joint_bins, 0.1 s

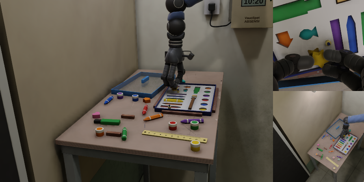R joints 79 68 -107 92 -61 -5 42, 678 -602 33, 3 2 -100, 33 94 3, 14, tips 0 -19 159, 15 18 160, -15 18 160. Torso joints 893. Base. Camera 464 622 437, 29 -90 -32, -96 -29 -5

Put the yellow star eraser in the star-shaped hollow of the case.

128 128 128 128 128 128 128 0 128 128 128 128 128 128 128 128 128 128 128 128 128
